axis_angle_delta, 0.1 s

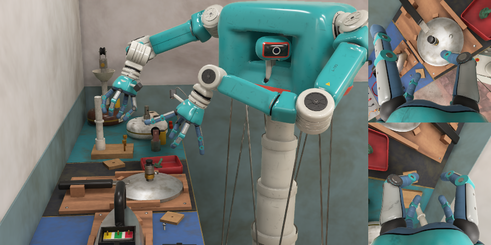R 478 -318 199, 45 -4 -89, 46 -84 27, 60, tips 0 -37 123, 37 0 123, 0 37 123, -36 0 123. L 477 -36 178, 41 -34 -85, -61 -79 2, 60, tips 0 37 123, 92 0 112, 0 -36 123, -94 0 110. Base. Camera 1342 927 617, -66 -70 -29, -73 69 0

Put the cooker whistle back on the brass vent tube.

right position: 0.0 0.0 0.0; gripper: 6.0; thumb: 0.0 0.0 0.0; index: 0.0 0.0 0.0; middle: 0.0 0.0 0.0; ring: 0.0 0.0 0.1
left position: -0.2 0.7 0.8; rotation: 0.50 0.86 0.08 0.2; gripper: 5.9; thumb: 0.0 0.0 0.0; index: 0.3 0.0 -0.3; middle: 0.0 -0.1 0.0; ring: -0.2 0.0 -0.2
base: 0.0 0.0 0.0
